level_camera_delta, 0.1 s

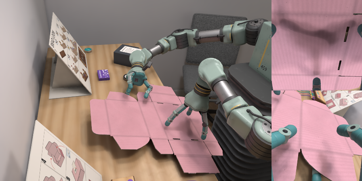R 23 595 828, -6 17 -98, -99 -11 4, 76, tips 0 -45 146, 40 23 146, -40 23 146. L 228 635 699, -19 98 -4, 67 9 -73, 142, tips 0 80 148, 69 -39 147, -72 -41 147. Base. Camera 675, 2 57 82, 100 -4 0

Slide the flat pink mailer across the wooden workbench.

R500500500500500500499t500500500i500500500m500500500 L506465470t500502499i502498499m501500500 B500500500
